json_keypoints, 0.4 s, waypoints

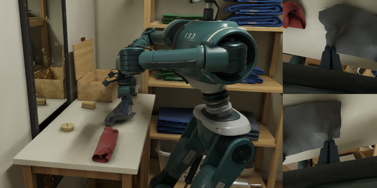R 267 -304 76, -12 3 -99, -37 -93 1, 3. L 309 -169 77, -4 1 -100, -32 -95 1, 3. Base. Camera 527 1046 542, -22 -93 -30, -97 22 2
{"right": {"points": [281.2, -307.9, 195.5, 271.1, -293.5, 76.3, 262.8, -314.5, 76.6]}, "left": {"points": [314.4, -170.3, 196.7, 305.9, -180.0, 76.9, 313.0, -158.4, 76.8]}, "base": [0.0, 0.0, 0.000]}

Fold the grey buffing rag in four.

{"right": {"points": [314.1, -320.0, 214.7, 300.3, -304.9, 95.9, 292.0, -326.0, 96.4]}, "left": {"points": [345.5, -180.8, 217.4, 336.4, -188.8, 97.6, 342.7, -169.8, 97.5]}, "base": [0.0, 0.1, 0.000]}
